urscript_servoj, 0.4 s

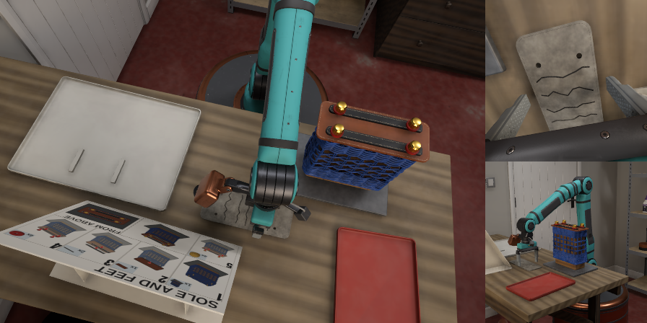R joints 2 -1 118 0 64 98, 605 -24 27, 0 0 -100, 98 -17 0, 110. Base. Camera 823 -96 826, -41 2 -91, -6 100 5
servoj([0.0433, -0.0241, 2.0555, -0.0032, 1.1084, 1.7030])
rq_move(1)
set_base([0.000, 0.000, 0.0000])

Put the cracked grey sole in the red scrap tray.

servoj([0.0442, -0.0167, 2.0726, -0.0033, 1.0829, 1.7024])
set_base([0.000, 0.000, 0.0001])
